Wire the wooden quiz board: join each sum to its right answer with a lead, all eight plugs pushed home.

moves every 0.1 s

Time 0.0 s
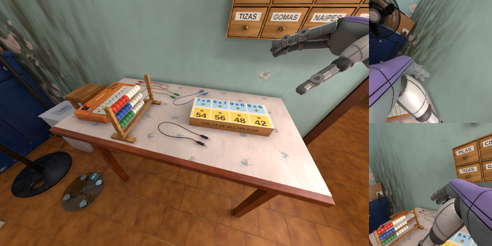C544 R552520313417554515492462592096t515488623i521606624m504606625r487607622e617560239 L440486324539532586591503458096t515512623i521394624m504394625r487393622e388483226

hold
Lm500502500
Li498500500m500519499r500511501
Li496500500m500544485r500542494
Li495500500m502555462r502563467
Lm502541456r503551448
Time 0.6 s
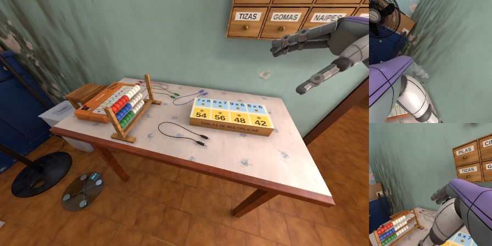C544 R552519313417554515492462592096t515488623i521606624m504606625r487607622e617560239 L440486324539532586591503458076t515512623i517395624m505447600r488449603e388483226

Li498500500m502518469r503524456
Lr501504478
Lm500501494r500501493
Lm500500495r500499495
Rm500498500 Lr500499497
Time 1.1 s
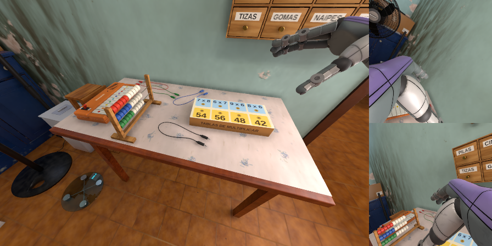C544 R552519313417554515492462592096t515488623i521606624m504606625r487607622e617560239 L440486324539532586591503458072t515512623i516395624m506456575r490460567e388483226

Ri498500500m500481499r500489501
Ri496500500m500456485r500458494
Ri495500500m502445462r502437467
Rm502459456r503449447
Ri498500500m502482469r502477457
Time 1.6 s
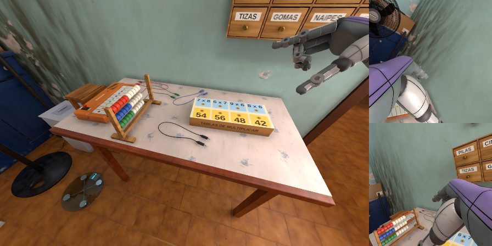C544 R552519313417554515492462592073t515488623i516605624m505548591r489543591e617560239 L440486324539532586591503458072t515512623i516395624m506456574r490460566e388483226

Rr501496479
Rm500499493r500499493
Rr500500495
R500498500 L500498500
R500493499r500501498e501492499 L500493499e500494499
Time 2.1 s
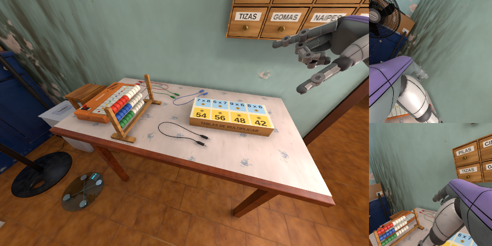C544 R552519313417554515492462592072t515488623i516605624m506543575r490540567e617560239 L440485324539532586591502458072t515512623i516395624m506456574r490460566e389483226

R500486499e501485497 L500486499e500487498
R500480499e501479497 L500480499e501480498
R500476500e501475499 L500475499501500500500e502477497
R500473500501500500500e501474500 L500473499e502476496
R500473500e501474500 L500474500e502476497
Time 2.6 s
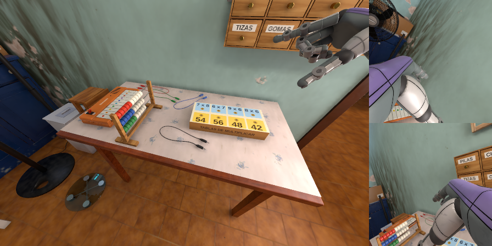C544 R552517315417554515492461592072t515488623i516605624m506543575r490540566e617558241 L440483326539532587591503459072t515512623i516395624m506456574r490460566e389483226

R500476500e500476500 L500476500e502477498
R500481500e499480499 L500480500e501479498
R500480500e499479499 L500479499e501478497
R500479500e499478499 L500478499e501477497
R500478500e499477499 L500478500e501476497
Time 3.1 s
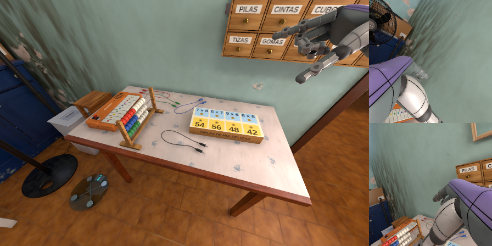C544 R553516318417554515491461592072t515488623i516605624m506543575r490540566e618558243 L441482328539531587591503458072t515512623i516395624m506456574r490460566e391482227

R500478500e499477498 L500479500e501476498
R500477500e499476498 L500478500e501475497
R500477500e499476498 L500477500e502475497
R500480500e499478497 L500480500e502476497
R500481500e498478497 L500480500e501475497
